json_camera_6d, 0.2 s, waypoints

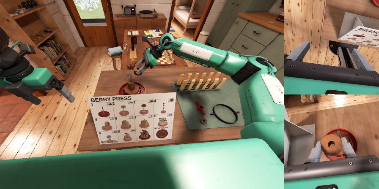R -24 -151 565, -71 50 50, -13 -78 61, 50. L -320 19 343, 0 62 79, 100 -7 5, 110. Base. Camera 619, 0 -62 -79
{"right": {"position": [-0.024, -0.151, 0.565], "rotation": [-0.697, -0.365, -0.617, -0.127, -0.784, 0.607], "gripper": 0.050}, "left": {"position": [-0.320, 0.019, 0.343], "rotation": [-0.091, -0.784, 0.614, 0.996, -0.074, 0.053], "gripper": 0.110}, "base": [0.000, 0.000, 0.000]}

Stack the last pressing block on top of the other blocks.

{"right": {"position": [-0.056, -0.157, 0.574], "rotation": [-0.698, -0.365, -0.616, -0.125, -0.785, 0.607], "gripper": 0.041}, "left": {"position": [-0.321, 0.019, 0.344], "rotation": [-0.091, -0.783, 0.615, 0.996, -0.074, 0.053], "gripper": 0.110}, "base": [0.000, 0.000, 0.000]}
